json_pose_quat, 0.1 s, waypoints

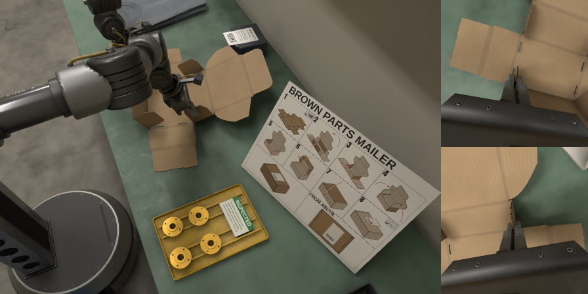R 633 -72 63, 41 -7 -91, -16 -99 0, 3. L 552 157 74, 38 -6 -92, -17 -99 0, 6. Base. Camera 435 -743 899, 22 51 -83, 92 -39 0
{"right": {"position": [0.633, -0.072, 0.063], "rotation": [0.020, 0.974, -0.080, 0.213], "gripper": 0.003}, "left": {"position": [0.552, 0.157, 0.074], "rotation": [0.015, 0.977, -0.084, 0.195], "gripper": 0.006}, "base": [0.000, 0.000, 0.000]}

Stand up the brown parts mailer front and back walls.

{"right": {"position": [0.611, -0.074, 0.058], "rotation": [-0.075, 0.935, -0.038, 0.345], "gripper": 0.000}, "left": {"position": [0.560, 0.156, 0.052], "rotation": [0.008, 0.991, -0.076, 0.113], "gripper": 0.001}}
